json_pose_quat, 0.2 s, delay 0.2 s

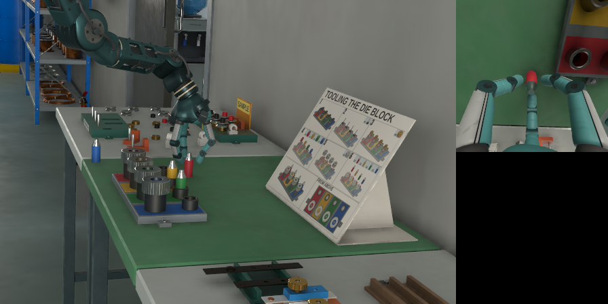R 513 173 853, -1 0 -100, -90 45 1, 36, tips 0 -26 153, 22 13 152, -23 13 153. Base. Camera 25 -1561 1296, 31 92 -23, 95 -31 6
{"arm": {"position": [0.513, 0.173, 0.853], "rotation": [0.003, 0.527, -0.850, -0.003], "gripper": 0.036, "thumb": [0.000, -0.026, 0.153], "index": [0.022, 0.013, 0.152], "middle": [-0.023, 0.013, 0.153]}, "base": [0.000, 0.000, 0.000]}

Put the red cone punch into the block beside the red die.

{"arm": {"position": [0.513, 0.173, 0.842], "rotation": [0.002, 0.527, -0.850, -0.002], "index": [0.023, 0.013, 0.152], "middle": [-0.022, 0.013, 0.153]}}
